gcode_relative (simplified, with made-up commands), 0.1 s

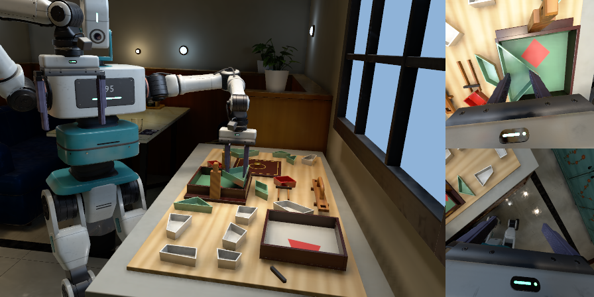R 401 -183 323, 0 0 -100, 0 -100 0, 128. L 417 364 78, 0 0 -100, -74 -67 0, 52. Base. Camera 1326 -443 519, -75 61 -27, 62 78 4

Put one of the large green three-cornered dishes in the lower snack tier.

T2 G91 G1 X0.1 Y0.1 Z-2.7 A0.0 B0.0 C0.0 S61.4
